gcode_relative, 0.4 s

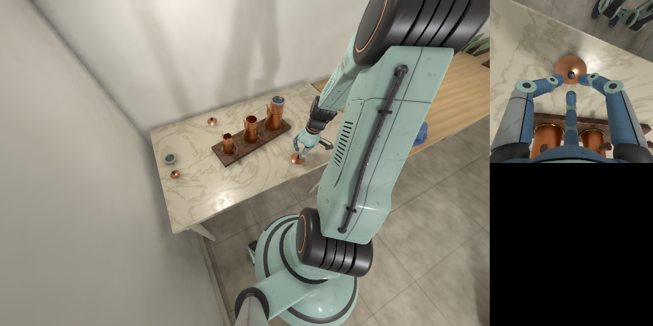R 317 -247 70, -1 0 -100, 16 99 0, 26, tips 0 -22 146, 18 10 147, -18 10 147. Base. Camera 30 182 701, 47 -22 -86, -42 -91 0

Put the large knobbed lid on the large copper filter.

G91 G1 X1.6 Y-0.8 Z-32.3
